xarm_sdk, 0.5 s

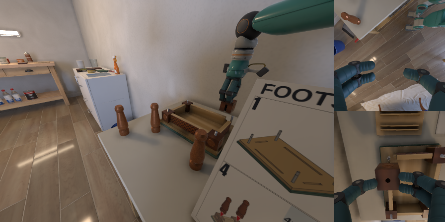R 607 -244 897, 0 0 -100, -70 72 0, 36, tips 0 -29 131, 12 24 131, -12 24 131. L 362 302 1105, 0 0 -100, -100 -4 0, 48, tips 0 33 130, 12 -32 131, -12 -32 130. Base. Head 0 28. Camera 199 0 1068, 88 0 -47, 0 -100 0
right.set_servo_cartesian([607.5, -244.4, 897.4, -179.9, 0.0, -135.8])
right.set_gripper_position(243)
right.move_thumb(0.0, -29.5, 131.5)
right.move_index(11.5, 23.7, 131.1)
right.move_middle(-11.5, 23.7, 131.1)
left.set_servo_cartesian([361.7, 301.9, 1104.9, -179.8, 0.1, -87.6])
left.set_gripper_position(325)
left.move_thumb(0.0, 33.1, 129.8)
left.move_index(11.5, -32.4, 131.1)
left.move_middle(-11.5, -32.1, 130.4)
base.move(0.0, 0.0, 0.0)
head.move(0.0, 28.0)

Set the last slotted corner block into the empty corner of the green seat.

right.set_servo_cartesian([592.3, -256.1, 891.6, -178.2, 0.0, -136.6])
right.set_gripper_position(146)
right.move_thumb(0.0, -6.6, 117.5)
right.move_index(11.5, 6.6, 123.1)
right.move_middle(-11.5, 6.6, 123.1)
left.set_servo_cartesian([361.6, 301.9, 1104.9, -179.8, 0.1, -87.6])
left.move_thumb(0.0, 33.3, 129.7)
left.move_index(11.5, -32.6, 131.1)
left.move_middle(-11.5, -32.6, 131.2)
base.move(0.0, 0.2, 0.0)
